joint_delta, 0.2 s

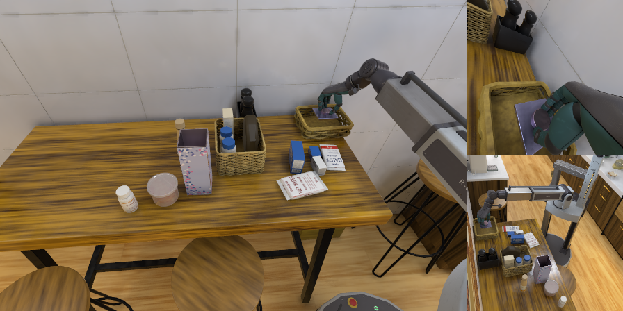R joints 39 97 187 22 -67 -37, 675 -412 1068, 0 0 -100, 100 -8 0, 31, tips 16 26 121, 21 73 123, 4 70 122, -12 67 120, -28 69 108. Torso joints 684. Camera 411 494 1626, 47 -55 -69, -76 -65 0

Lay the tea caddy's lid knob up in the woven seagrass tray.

R501480499507512488485t502519494i500488498m500494498r500500500l500500500
